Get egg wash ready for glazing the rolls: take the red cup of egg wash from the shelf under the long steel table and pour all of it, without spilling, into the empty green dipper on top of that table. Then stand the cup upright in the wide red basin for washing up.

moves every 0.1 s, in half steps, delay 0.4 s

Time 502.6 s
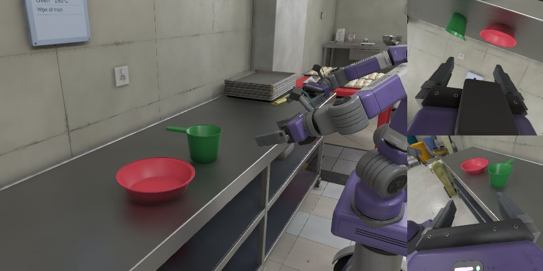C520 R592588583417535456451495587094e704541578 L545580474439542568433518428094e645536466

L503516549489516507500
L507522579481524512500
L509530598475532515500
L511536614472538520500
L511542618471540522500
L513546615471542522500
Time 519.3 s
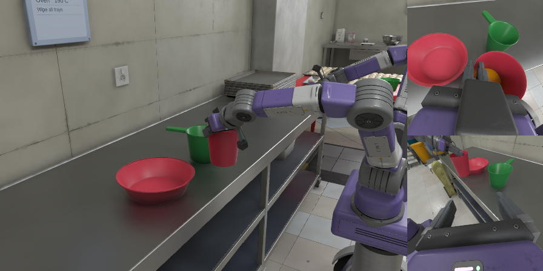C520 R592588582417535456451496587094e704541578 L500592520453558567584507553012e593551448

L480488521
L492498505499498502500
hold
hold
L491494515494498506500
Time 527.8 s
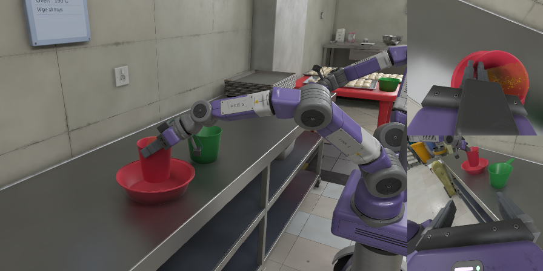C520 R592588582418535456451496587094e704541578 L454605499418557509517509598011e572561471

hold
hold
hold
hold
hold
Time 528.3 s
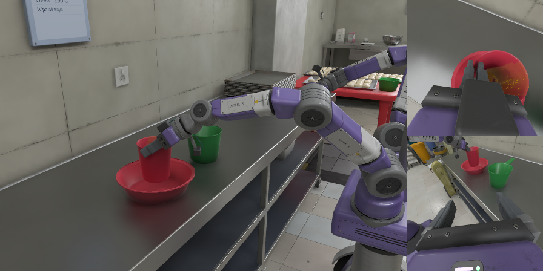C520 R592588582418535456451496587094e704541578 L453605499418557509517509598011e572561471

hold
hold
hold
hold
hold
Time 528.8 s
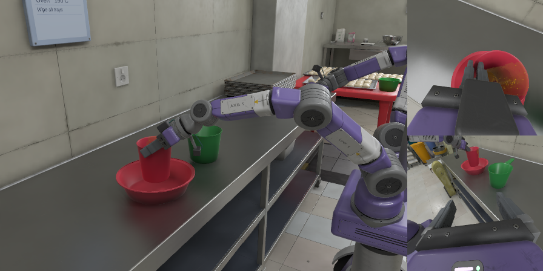C520 R592588582418535456451496587094e704541578 L453605499418557509517509598011e572561471

L500526500e495506497
L499548502e493508500
L499552502e491508507
L501538503e495504509
L502528501e496504507
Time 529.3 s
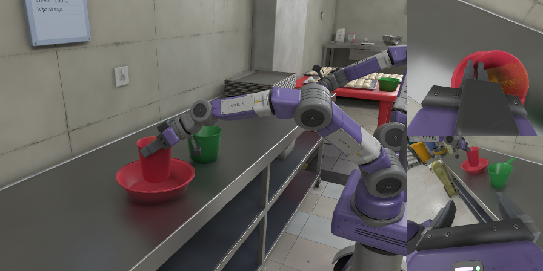C520 R592588582418535456451496587094e704541578 L453605499418557509517509598011e572561471

L502518501e497502505
L500510500e499502502
Le500502500
hold
hold
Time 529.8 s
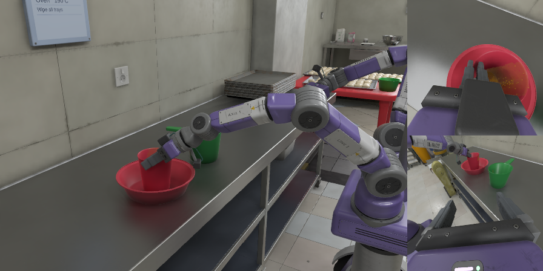C520 R592588582418535456451496587094e704541578 L453616499418557509517509598011e570563472

hold
L500502500500500500529
hold
hold
hold
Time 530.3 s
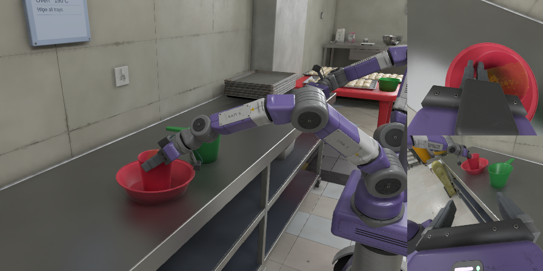C520 R592588582418535456451496587094e704541578 L453617499418557509517509598011e570563472

L500498500
hold
hold
L513486498
L533466496
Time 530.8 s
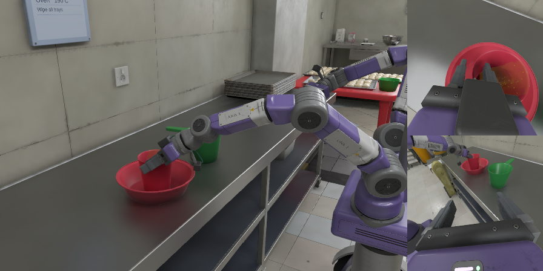C520 R592588582418535456451496587094e704541578 L453617499419557509517509598040e570563472

L550448495
L559436495498500499530
L561430495
L561428495500500500500
L560428494
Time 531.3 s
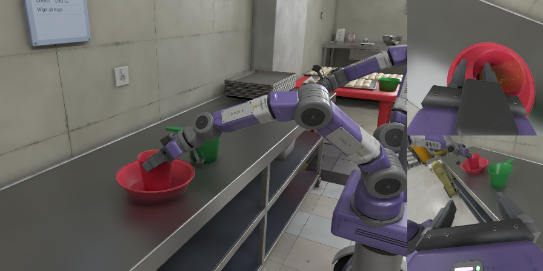C520 R592588582418535456451496587094e704541578 L458612499418557509517509598040e576557471

L559428495
L551438496
L539450498
L522472499
L507490500
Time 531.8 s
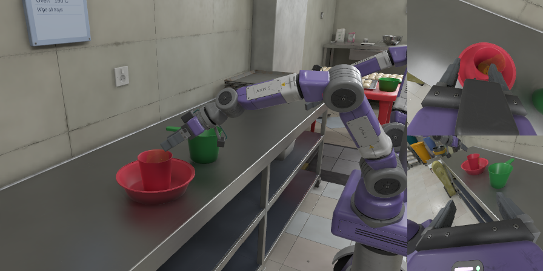C520 R592588582418535456451496587094e704541578 L475593497418557509517509598070e594545465

hold
hold
hold
hold
hold
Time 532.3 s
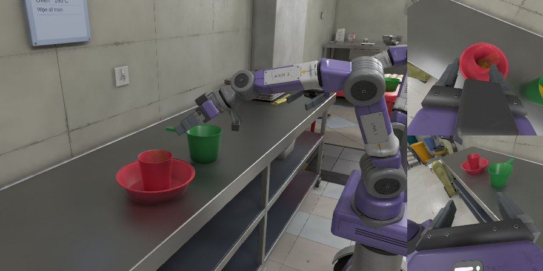C520 R592588582418535456451496587094e704541578 L482584496418557509517509598070e599542464

hold
hold
hold
hold
hold
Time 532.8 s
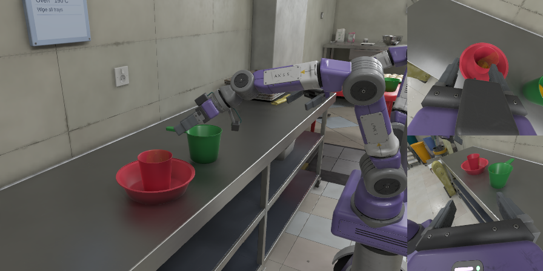C520 R592588582418535456451496587094e704541578 L482584496418557509517509598070e599542464

hold
hold
hold
hold
hold
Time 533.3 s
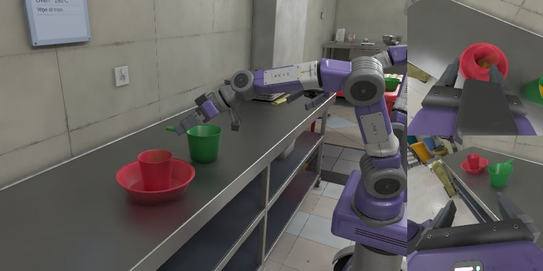C520 R592588582418535456451496587094e704541578 L482584496418557509517509598070e599542464

hold
hold
hold
hold
hold
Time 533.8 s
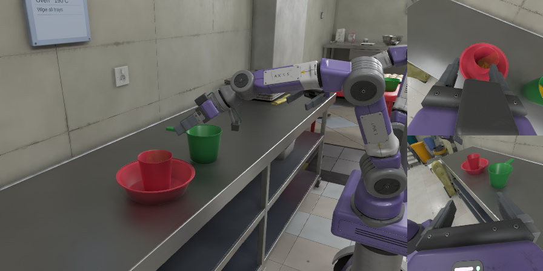C520 R592588582418535456451496587094e704541578 L482584496418557509517509598070e599542464

hold
hold
hold
hold
hold
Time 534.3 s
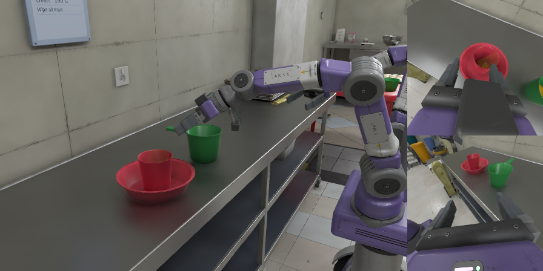C520 R592588582418535456451496587094e704541578 L482584496418557509517509598070e599542464

done
